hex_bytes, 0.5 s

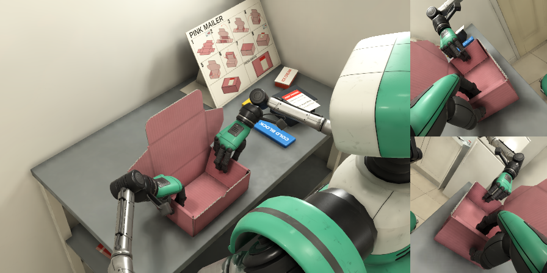R 70 926 892, -18 97 -15, -66 -24 -71, 22, tips 15 29 123, 23 65 124, 6 65 123, -10 41 61, -21 40 58. L -82 925 729, 7 100 5, -67 8 -74, 3, tips 15 -38 122, 23 -55 124, 6 -56 124, -10 -43 56, -22 -42 51. Base. Camera 983, 0 67 74, 100 0 0

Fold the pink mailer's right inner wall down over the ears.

7EA7C07F695E80A812FFF81C8D87697FF7777D48047917E78058157D67FE7FF7D9800800800800800800FFF800800800800800800800800800800800800800800800800800800
